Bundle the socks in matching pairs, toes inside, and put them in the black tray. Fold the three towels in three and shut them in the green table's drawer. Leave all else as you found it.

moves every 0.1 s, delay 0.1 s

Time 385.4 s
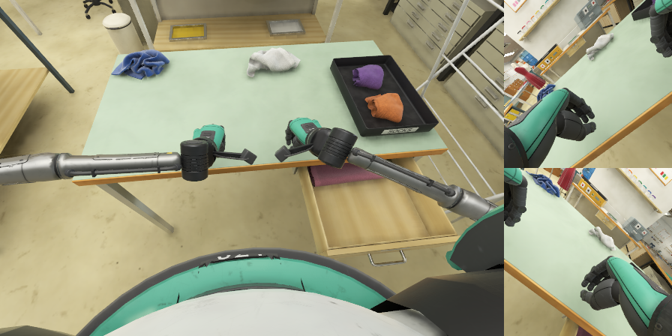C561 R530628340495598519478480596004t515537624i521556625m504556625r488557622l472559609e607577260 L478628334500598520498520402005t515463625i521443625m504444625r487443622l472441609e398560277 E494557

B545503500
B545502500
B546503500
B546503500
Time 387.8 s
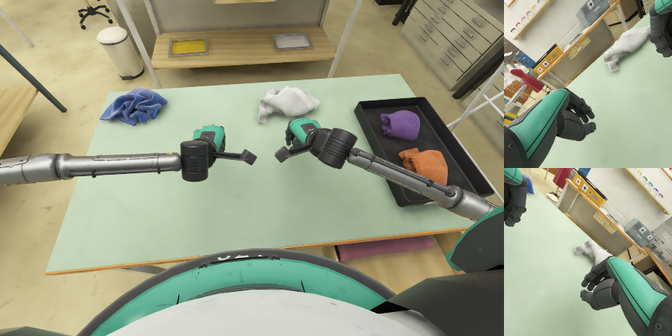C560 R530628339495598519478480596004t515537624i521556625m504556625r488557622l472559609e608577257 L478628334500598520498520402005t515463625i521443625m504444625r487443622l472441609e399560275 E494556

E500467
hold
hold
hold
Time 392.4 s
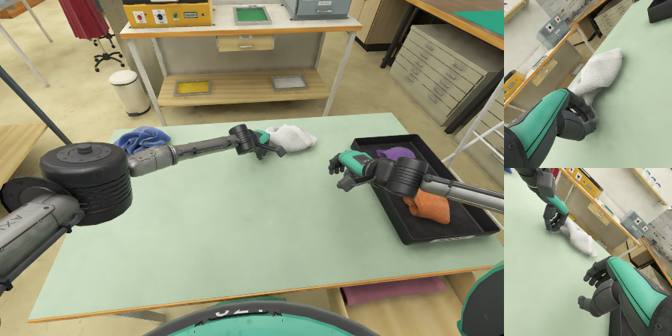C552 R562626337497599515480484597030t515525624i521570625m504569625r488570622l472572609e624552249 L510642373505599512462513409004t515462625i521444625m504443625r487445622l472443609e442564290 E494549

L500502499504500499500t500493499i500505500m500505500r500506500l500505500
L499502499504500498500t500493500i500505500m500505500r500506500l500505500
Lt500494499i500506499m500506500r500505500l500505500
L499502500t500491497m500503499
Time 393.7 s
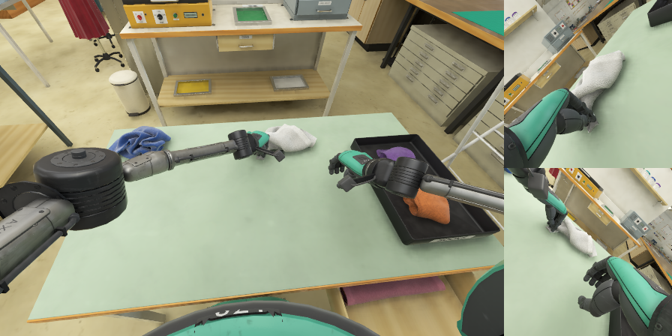C552 R562626337497599515480485597030t515525624i521570625m504569625r488570622l472572609e624551248 L510642373507598517462518409000t513446622i522452625m502451624r487453622l472451609e439566289 E494549

L490502483499501500500e479498498
L488502480
L487502476498502501500
L486502473
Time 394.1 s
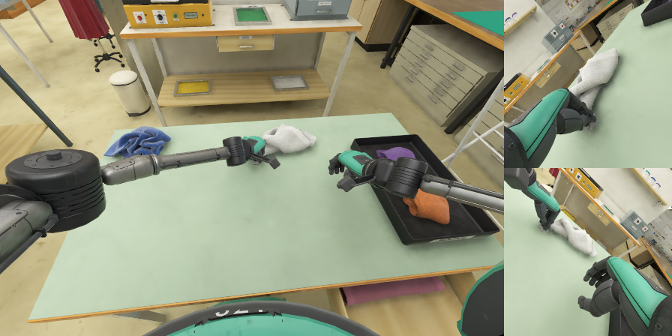C552 R562626337497599515480484597030t515525624i521570625m504569625r488570622l472572609e624552249 L506642365507598516460518410000t513446622i522452625m502451624r487453622l472451609e430566288 E494549

L485502472498502501500
L484502472
L484502472498501501500
L484502472497502501500e476497492
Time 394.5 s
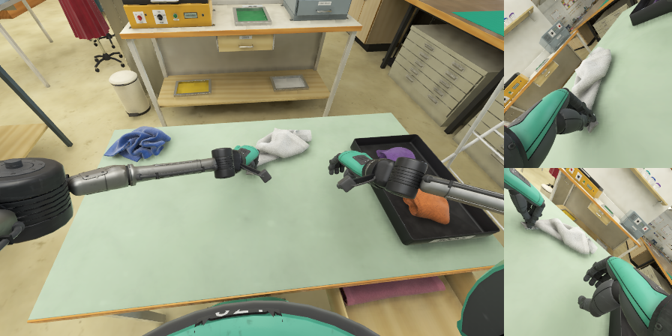C552 R562626337497599515480485597030t515525624i521570625m504569625r488570622l472572609e624552249 L499642354506599515458516410000t513445622i522452625m502451624r487453622l472451609e418566284 E494549

L485502472e477496491
L485502472498502500500e477497490
L485502472498502500500
L484502472498502501500
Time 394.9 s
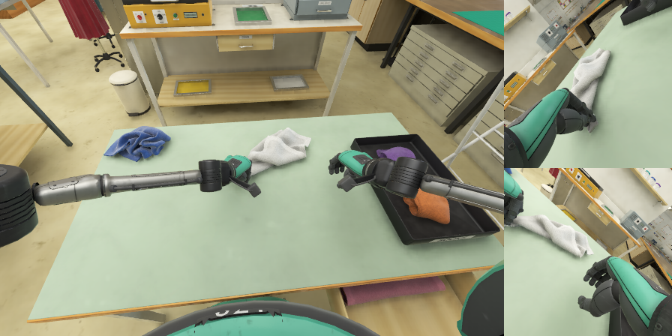C552 R562626337497599515480485597030t515525624i521570625m504569625r488570622l472572609e624551248 L493642343506599513456514411000t513445622i522452625m502451624r487453622l472451609e408565280 E494549

L484502472498501501500
L485503473498501501500
L486502474498501501500
L487502476498502501500
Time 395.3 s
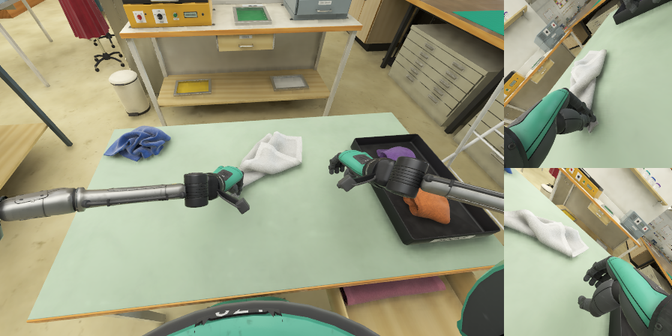C552 R562626337497599515480484597030t515525624i521570625m504569625r488570622l472572609e624551249 L487642332505599511454512412000t513445622i522452625m502452624r487453622l472451609e400564274 E494549

L489502480
L492502485498501500500
L495502491
hold
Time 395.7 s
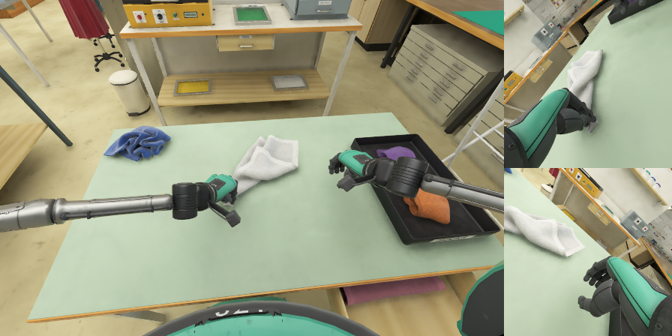C552 R562626337497599515480484597030t515525624i521570625m504569625r488570622l472572609e624551249 L484642326505599509453511413000t513445621i522452625m502452624r487453622l472451609e396564270 E494549

hold
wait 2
R495497505499498500500 L499501499
R490494511498496500500 L499499499
R485491518498493500500 L500497499e500495502
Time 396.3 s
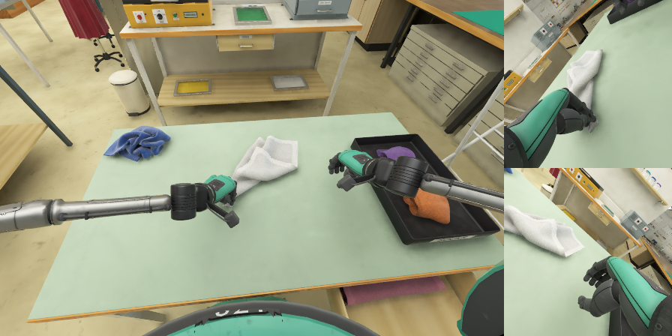C552 R561625338497599514478485596030t515525624i521570625m504569625r488570622l472572609e623554250 L484642326505599509453510413000t513445621i522452625m502452624r487453622l472451609e396563270 E494549

R483490520498492499500 L500495500
R488492513
R495497504
hold
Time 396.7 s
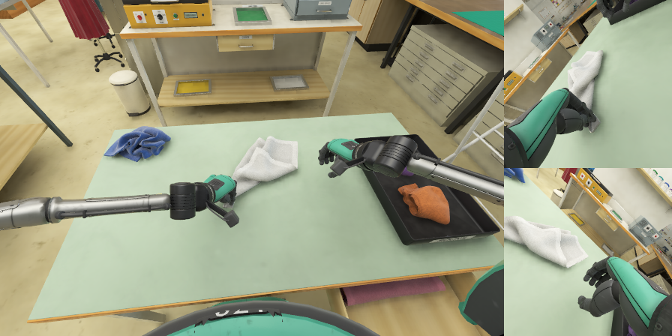C552 R556623344497599512470488595030t515525624i521570625m504569625r488570622l472572609e621559253 L484641325505600509453510413000t513444621i522452625m502453624r487453622l472451609e396562271 E494549

hold
hold
R491496512499496500500 L500496500t507471482i496520490
R481492524498491500500 L500493500t505485491i498511495m502501498r499493501l498494501
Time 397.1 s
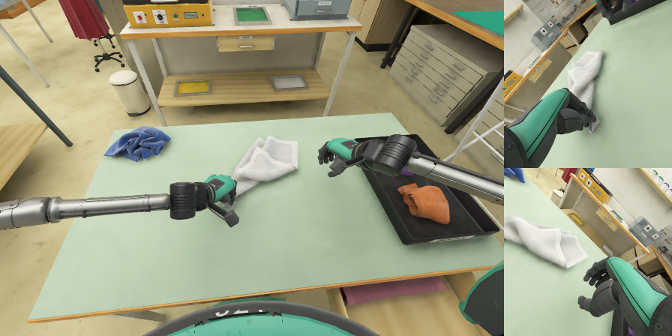C552 R556623345497599512470488595030t515525624i521570625m504569625r488570622l472572609e620560255 L484641326505600509453510413000t513444621i522452625m502453624r487453622l472451609e396562271 E494549

R475491530498489499500 L501493502499500501500t503514502i500492500m501485502r499481501l498481502
R475493529498489499500 L502494504498500501500t502532504i499476501m501476502r500474500l500474500
R475493529498488499500 L504495505497500501500t500537504r501483499
R475494529498488499500 L505496506498500501500t501534505i499480501m500487501r501491499l502491499
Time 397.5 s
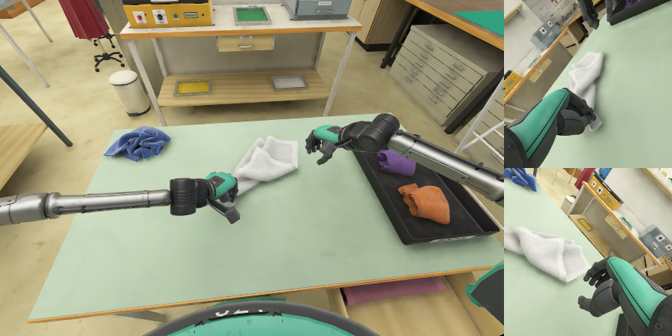C552 R546619356496600508456491589030t515525624i521570625m504569625r488570622l472572609e610568267 L484638326504600507453508412006t515458623i523439626m503436625r487432623l471430611e397560273 E494549

R476495527499489499500 L505497506498500501500t500515500i498492499m501492500r501494499l501495499
R479497524499491499500 L504497505t500505500
R483498520499493499500 L503498504499500501500r500497500
R487498516500494500500 L502499503m500499500
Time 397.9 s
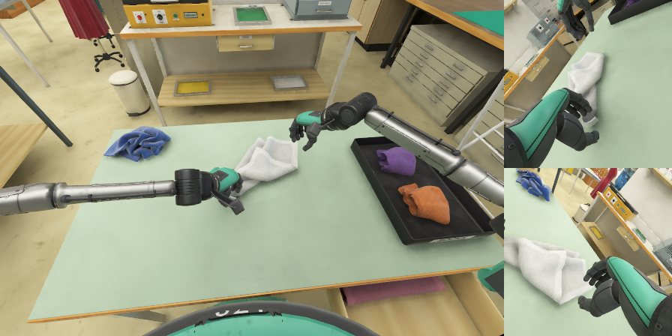C552 R536618367497600504443495582030t515525624i521570625m504569625r488570622l472572609e600571278 L486637328503600504452505412042t515482624i521425625m504425625r488424621l472422609e399559275 E494549

R493498509 L502499502
R498499503500499500500
hold
R500500499
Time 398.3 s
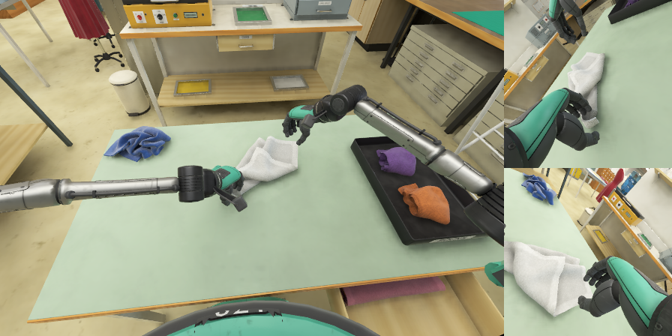C552 R534618371497600504439495579030t515525624i521570625m504569625r488570622l472572609e597571280 L487637329502600504452504412042t515482625i521425625m504425625r487424622l472422609e399559276 E494549

hold
hold
R494500502499501499500t500497500i500503500m500503500r500503500l500503500 L499500501t500494500i500505500m500505500r500505500l500505500
R488500504497503498500 L498500502501500499500
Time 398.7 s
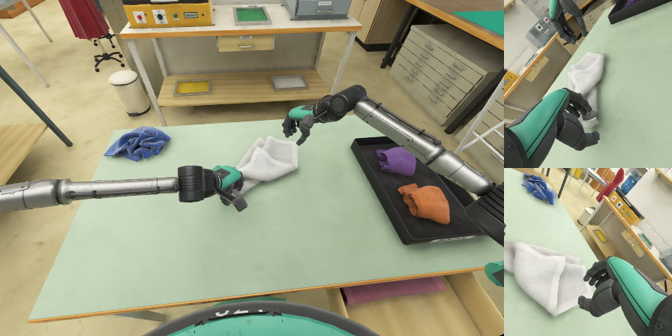C552 R534618371497600504439495579030t515525624i521570625m504569625r488570622l472572609e597571281 L487637329502600504452505412042t515482625i521425625m504425625r487424622l472422609e399559276 E494549

R482500506496504497500 L497500503t500494500i500505500m500505500r500505500l500505500
R480502507495505496500 L497500504502500499500t500495500i500505500m500505500r500505500l500505500
R477503508494506496500 L498500504503500499500t500496499i500502500m500501500r500506500l500506500
R474505508493507496500 L499501502t501484496i500508499m500504499r500506500l500506500
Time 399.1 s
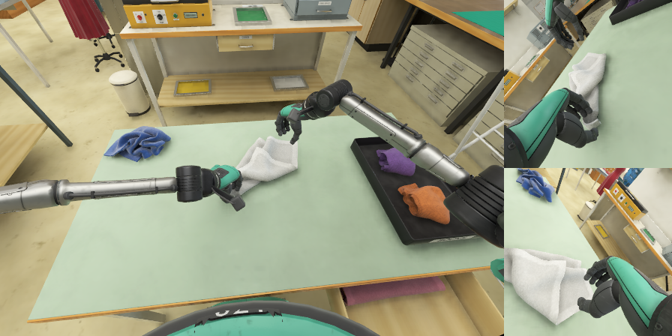C552 R526618373501600497444503583036t515522624i521573625m504572625r488573622l472575609e588572287 L486637331503600506452507412028t515474625i521432625m504432625r487431622l472429609e399560275 E494549

R473506508493507495500 L499503501501500499500t500497500i500501500m500501500r500502500l500503500
R473508508493507495500e465493520 L499505500t501492498i500505499m500504499r500503500l500503500
R474509508493507495500 L499506500t501493498i500505499m500504499r500504500l500504500
R475510508493507495500 L500506500t500495498i500504499
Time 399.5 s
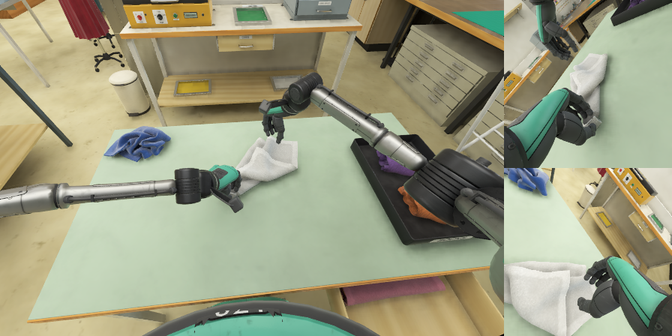C552 R515622376507599486454516587036t515522624i521573625m504572625r488573622l472575609e573570295 L486638331504600508453509412015t516465623i521437625m504435625r487436622l472434609e399561274 E494549

R476512506494505496500 L501506500t500501500i500501500m500501500r500503500l500503500
R478514505494504497500 L500506499t499504502i500498501r500502500
R484517503495503498500 L500506499t499505502
R491519502497502498500 L500505500i500498501l500501500
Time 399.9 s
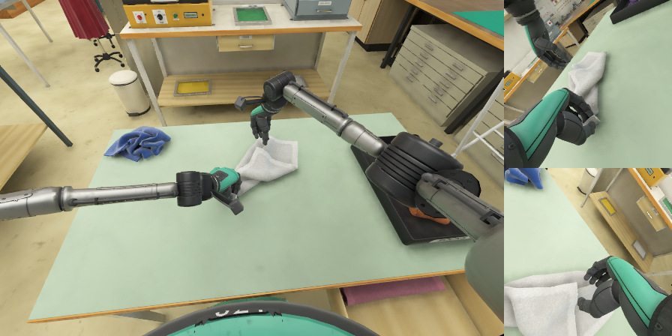C552 R506627378511596475461527588036t515522624i521573625m504572625r488573622l472575609e557567299 L486641331505600508452509412012t515464623i521438625m504437624r487440622l472438609e399562274 E494549

R497518500 L500504500m500500501r500501500l500502500
R499514499 L500504500t500502501
R501508499 Lr500501500
R500503500500500500500 Lr500501500
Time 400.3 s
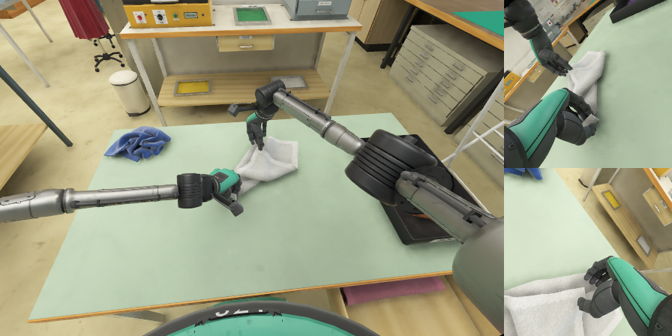C552 R505634378512596473462529588036t515522624i521573625m504572625r488573622l472575609e553568299 L486642332505600508453509412014t515467624i521439625m504438624r487441622l472440609e399563274 E494549

Lm500500501r500501500
Li500499501r500501500
R500500500 Lr500501500l500501500
Lr500501500
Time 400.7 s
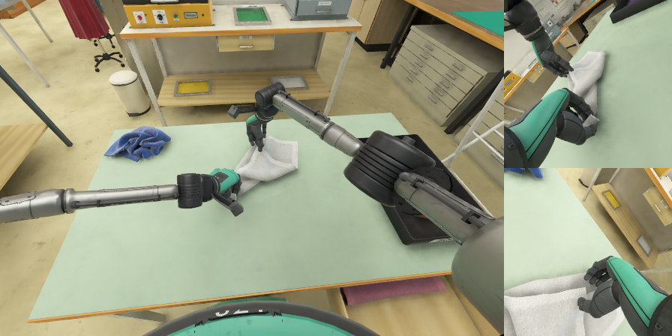C552 R505634378512596473462529588036t515522624i521573625m504572625r488573622l472575609e553568299 L486642332505600508452510413014t515468624i521440625m504438625r487442622l472440609e399563274 E494549

R501501499 Lt501490498i500503499m500503500r500501500
R502501498 L500503500t502477492i500510496m500506498
R503501496 L500502500t504466484i500517493m500510496r500501500l501501500
R503501495 Lt504469483i499517493m500510496r500502500l501502500
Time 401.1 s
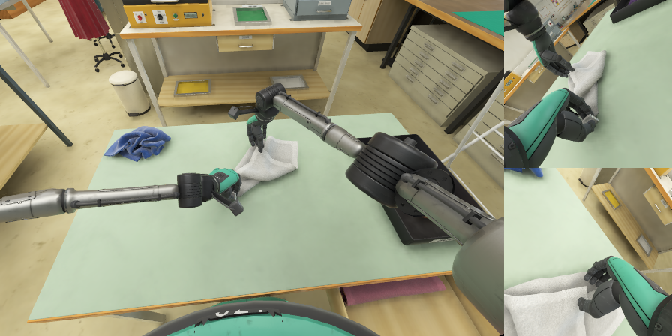C552 R505635377512596473462529588036t515522624i521573625m504572625r488573622l472575609e555569299 L486642332505600508453509412000t516457622i521443624m504442624r487443622l472441609e400563274 E494549

R504501494 L500501499
R503500494 Li499518493m501507498r500502500l500502500
R503500494 L500500499t505471483i500519492m501507497r500502500l500502500
R502500494 Li499520492m501508497r500502500l500502500
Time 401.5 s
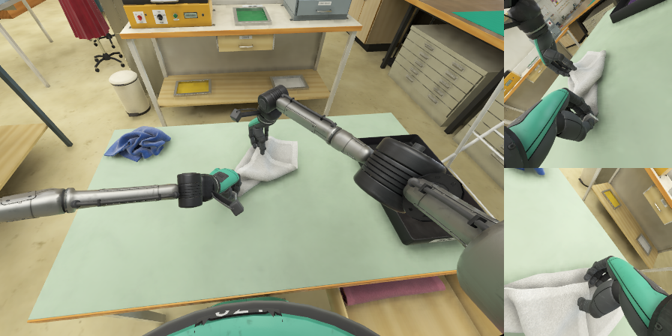C552 R506635375512596473462529588036t515522624i521573625m504572625r488573622l472575609e558570298 L486642332505600508453509412000t517456622i522443624m504445623r487445622l473443609e400563274 E494549

R503500494 L500501499500500500500t503470483m500508497r500502500l500502500
R503500494 L500501500m500508497
R501500495 Li502521491r500501500l500501500
Lt506469482m501508497r500501500l500501500
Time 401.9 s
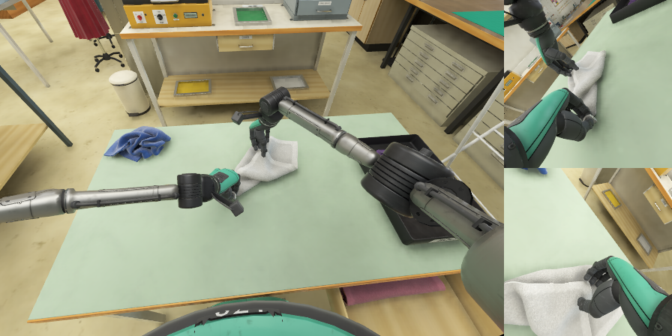C552 R507635372512596473462529588036t515522624i521573625m504572625r488573622l472575609e562572297 L486642332505600508453509412000t514456622i518443625m504446624r487447622l473446609e399563274 E494549

R500500500
Lm501509496r500501500l500501500
Li499521491
R501500500502500501500
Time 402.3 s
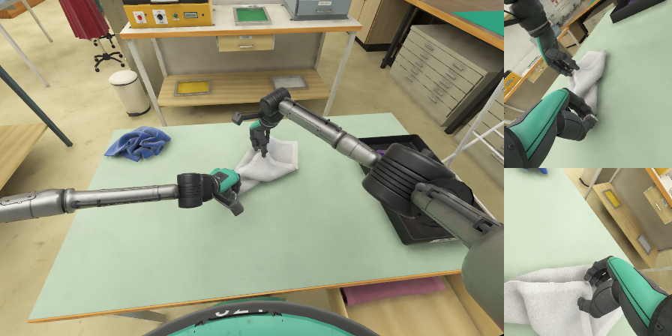C552 R507635372512596473462529588036t515522624i521573625m504572625r488573622l472575609e562572296 L486642332505600508453509412000t516456622i521443625m505445624r487448622l472447609e400563274 E494549

R501501499506500502500 Lr500501500
R501503498509500504500 Lt503468482m500509496
R501503497510500505500 Ll500501500
R501502498507500504500 Li496521490
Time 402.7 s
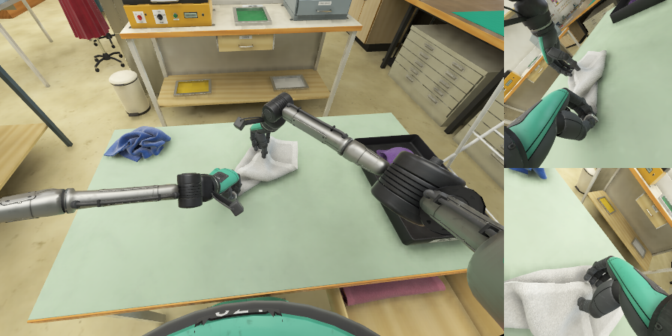C552 R508636372507598484461518591036t515522624i521573625m504572625r488573622l472575609e568575293 L486642332505600508453509412000t518456622i523443625m505446624r487449622l472447609e400563274 E494549

R500501499 Lt503468481i496522490m500510495r500501500
R499500500501500500500
R499500500
hold
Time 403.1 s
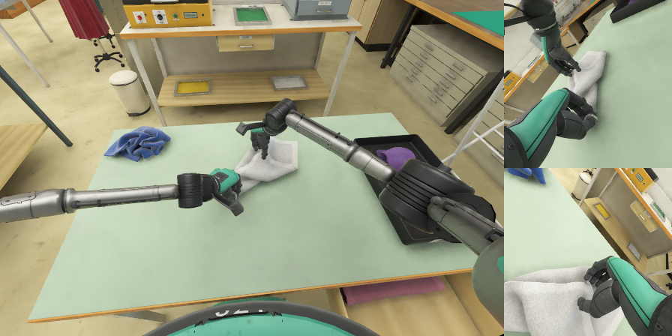C552 R508636372506599487461514591036t515522624i521573625m504572625r488573622l472575609e570576292 L486642332505600508453509412000t518455622i524443625m504447624r487450622l472448609e400563274 E494549

hold
R500501501503500502500t500505500i500497500m500495500r500495500l500495500
R500501501505500502500
R500501501i500497500m500495500r500495500l500495500
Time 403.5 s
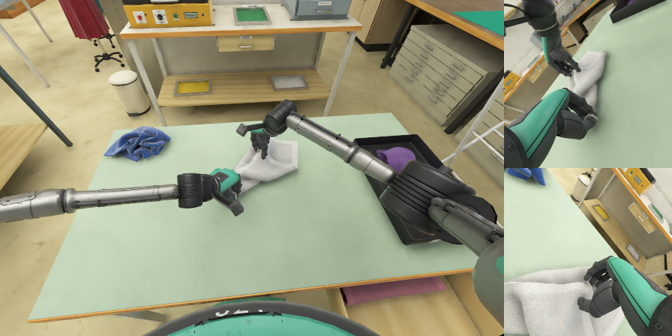C552 R507636372504599490461510592030t515525624i521571625m504569625r488569622l472571609e571577291 L486642332505600508453509412000t518455622i524443625m504447624r487450622l472448609e400563274 E494549

Rt500504500i500497500m500495500r500494500l500495500
R499500501i500497500m500495500l500495500
R499500501499500500500t500503500i500497500m500495500r500494500l500495500
Rt500503500i500497500m500495500r500494500l500495500
